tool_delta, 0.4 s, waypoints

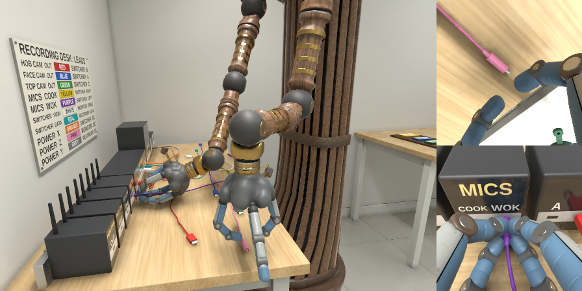R -284 392 864, -92 39 -10, 20 65 73, 6, tips 0 -13 177, 9 0 180, 0 12 178, -17 0 179. L 61 390 569, 0 100 0, 99 0 12, 24, tips 0 22 163, 140 0 163, 0 -22 163, -146 0 158. Base. Camera 436, -1 25 97, 100 3 0

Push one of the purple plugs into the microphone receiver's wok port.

R499500499500500500494t500501499i498500499m500499499r502500499 L514501537500499499501t500500500i506500494m500500500r499500500 B500500500
